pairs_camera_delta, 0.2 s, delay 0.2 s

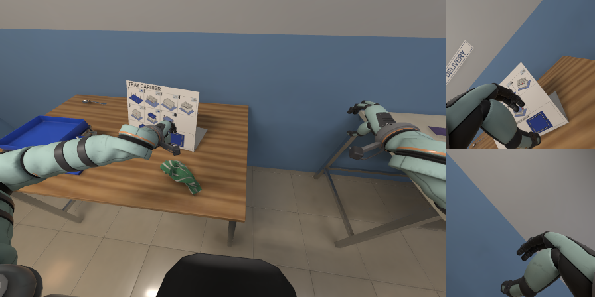R 373 -77 432, 13 0 99, 12 -99 -1, 48, tips 12 9 104, 18 70 106, 3 69 105. L -183 -37 536, 1 37 93, 1 93 -37, 48, tips 13 -9 104, 17 -69 105, 3 -70 105. Base. Head 5 42. Camera 605, -1 -67 -75

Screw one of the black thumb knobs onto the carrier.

R: position x=+3 y=+1 z=+0 rotation rx=+0.0 ry=-0.1 rz=+0.1 thumb thumb_x=+0 thumb_y=+0 thumb_z=+0 index index_x=+0 index_y=+0 index_z=+0 middle middle_x=+0 middle_y=+0 middle_z=+0 | L: position x=+2 y=+0 z=-1 rotation rx=+0.0 ry=-0.1 rz=+0.1 grip=-1 thumb thumb_x=+0 thumb_y=+0 thumb_z=+0 index index_x=+0 index_y=+0 index_z=+0 middle middle_x=+0 middle_y=+0 middle_z=+0 | base forward=+2 left=-37 turn_left=+5.6
